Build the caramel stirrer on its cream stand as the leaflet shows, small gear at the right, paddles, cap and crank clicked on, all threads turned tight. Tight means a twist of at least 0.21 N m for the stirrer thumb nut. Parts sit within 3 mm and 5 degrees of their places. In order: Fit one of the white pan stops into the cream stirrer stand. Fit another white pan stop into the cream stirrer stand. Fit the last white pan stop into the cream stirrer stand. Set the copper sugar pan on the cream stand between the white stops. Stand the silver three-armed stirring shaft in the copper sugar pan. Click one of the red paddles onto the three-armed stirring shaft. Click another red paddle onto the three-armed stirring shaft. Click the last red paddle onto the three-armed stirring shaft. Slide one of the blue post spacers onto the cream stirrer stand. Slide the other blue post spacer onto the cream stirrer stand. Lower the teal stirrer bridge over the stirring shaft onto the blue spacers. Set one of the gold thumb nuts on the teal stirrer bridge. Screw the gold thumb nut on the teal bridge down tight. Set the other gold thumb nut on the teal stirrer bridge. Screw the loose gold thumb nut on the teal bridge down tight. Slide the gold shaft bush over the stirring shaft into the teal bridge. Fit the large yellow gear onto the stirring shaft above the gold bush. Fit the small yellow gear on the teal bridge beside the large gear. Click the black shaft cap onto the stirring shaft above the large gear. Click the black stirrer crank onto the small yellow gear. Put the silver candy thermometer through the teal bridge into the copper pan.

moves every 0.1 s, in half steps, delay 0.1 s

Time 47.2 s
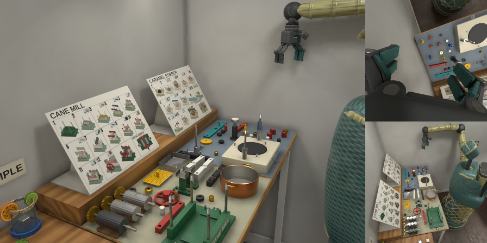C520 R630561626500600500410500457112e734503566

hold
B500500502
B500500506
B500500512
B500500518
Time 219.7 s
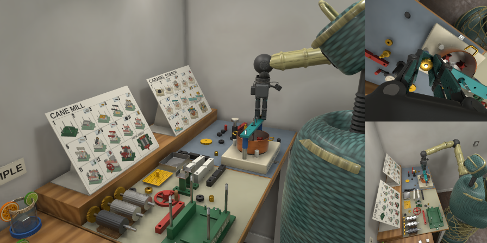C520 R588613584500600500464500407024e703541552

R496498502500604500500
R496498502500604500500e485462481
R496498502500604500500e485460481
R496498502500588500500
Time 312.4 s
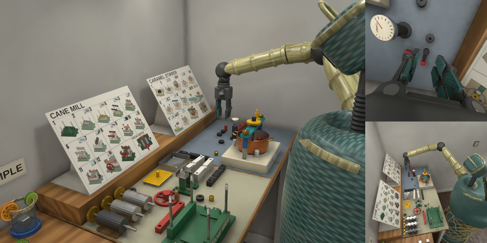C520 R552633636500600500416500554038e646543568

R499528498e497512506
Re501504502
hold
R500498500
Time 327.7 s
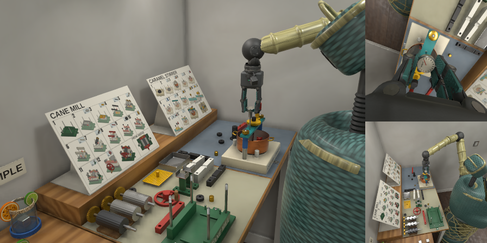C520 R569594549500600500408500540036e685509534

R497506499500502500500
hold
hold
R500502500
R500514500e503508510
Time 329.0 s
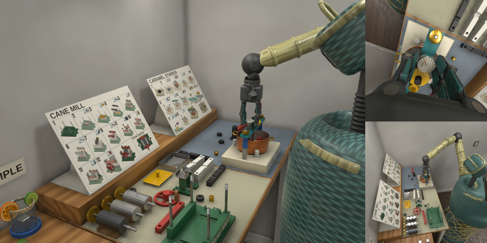C520 R569607549500600500408500540050e683512538

R499496498
R500480500
R500458500500500500520
R501436497e514490483
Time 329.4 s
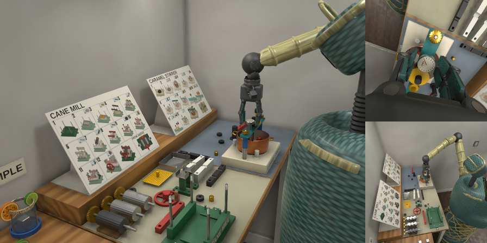C520 R569604549499600500408499540053e684511536

R503420496e519490481
R515414490e534506491
R529418482e550536516
R547428473e564562534
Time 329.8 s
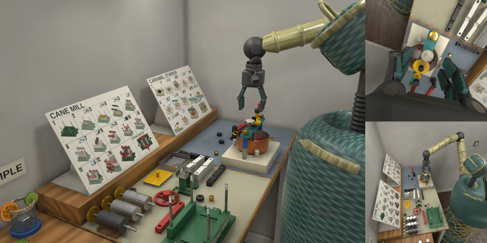C520 R571587547499600500409499540070e691513535

R560440468497500499500e568566529
R565448465e564562522
R562454464e557546505
R550466471e544524492
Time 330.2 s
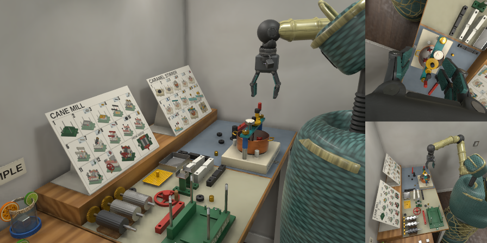C520 R582575541499600500409499540069e703524539

R536476478e530510488
R518488488
hold
hold
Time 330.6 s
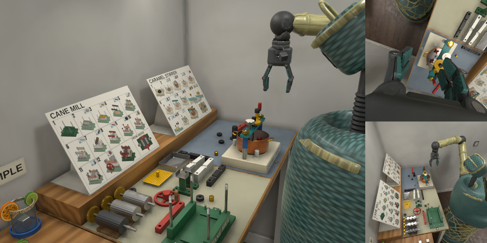C520 R591569537499600500409499540070e710527538

hold
hold
hold
hold
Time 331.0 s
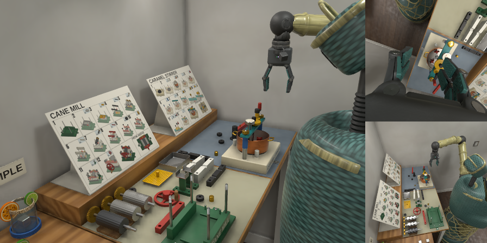C520 R591570537499600500409500540070e710527538

hold
hold
hold
hold
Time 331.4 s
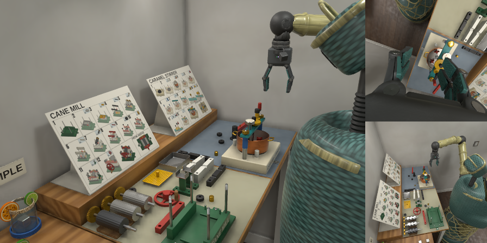C520 R591570537500600500409500541070e710527538

hold
hold
hold
hold
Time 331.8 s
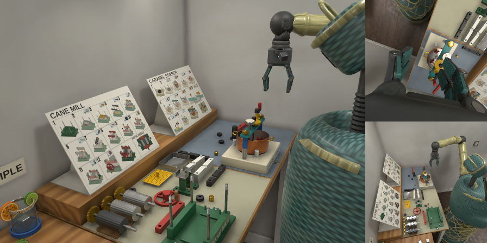C520 R591570537500600500409500541070e710527538

done
